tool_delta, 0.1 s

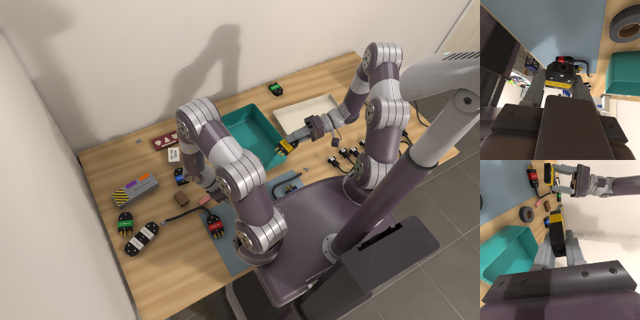R 245 988 732, -87 36 -33, -30 -93 -22, 23. L 65 1086 556, 63 77 1, -7 4 100, 49. Base. Camera 2044, 6 84 54, 100 -7 0

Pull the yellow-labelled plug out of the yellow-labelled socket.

R486535517506510487477 L535466489510506515490 B500500500
